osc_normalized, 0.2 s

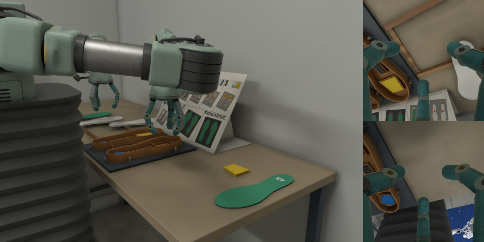R 440 -119 929, 0 0 -100, -69 -72 1, 56, tips 0 -36 147, 31 18 147, -31 18 147. L 379 313 929, 1 -1 -100, -16 99 -1, 70, tips 0 43 147, 37 -21 147, -37 -21 147. Base. Camera 41 -866 1176, 50 83 -26, 86 -52 -1

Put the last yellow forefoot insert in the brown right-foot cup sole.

[0.040, -0.032, -0.014, -0.001, 0.001, -0.007, 0.22, 0.000, 0.000, 0.000, 0.000, 0.000, 0.000, 0.000, 0.000, 0.000, 0.002, -0.003, 0.000, 0.000, 0.000, 0.000, 0.02, 0.000, 0.000, 0.000, 0.000, 0.000, 0.000, 0.000, 0.000, 0.000, 0.000, 0.000, 0.000]
